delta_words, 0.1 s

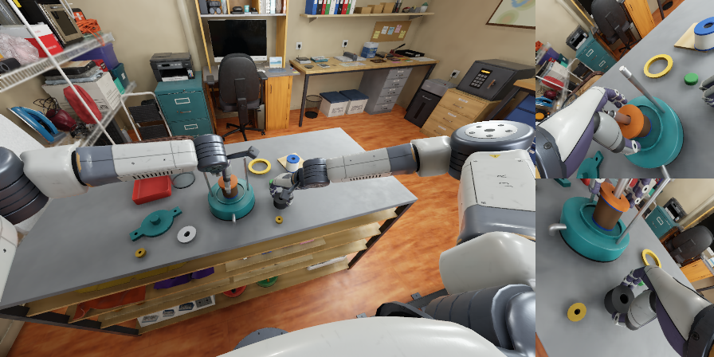R 51 536 425, 0 100 0, -68 0 73, 48, tips 15 14 124, 24 78 125, 6 77 125, -10 43 55, -22 42 51. L -140 447 433, 0 100 0, 22 0 -98, 79, tips 14 0 125, 24 -94 126, 6 -94 125, -10 -40 66, -21 -39 59. Base. Camera 567, 0 71 70, 100 0 0

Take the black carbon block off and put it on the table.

R right 0 close 15t502517498i499491499m500491498r500500500l500500500 L up 1 close 5t501496500i500504500m500505500r500500500l500500499
